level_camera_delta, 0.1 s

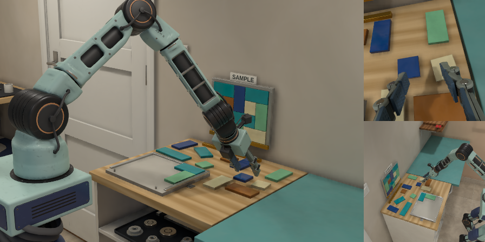R 215 575 1453, 39 77 51, 81 -2 -59, 58. Base. Camera 640, 0 28 96, 100 -2 0

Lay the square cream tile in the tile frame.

R535512496502498502500 B500500500
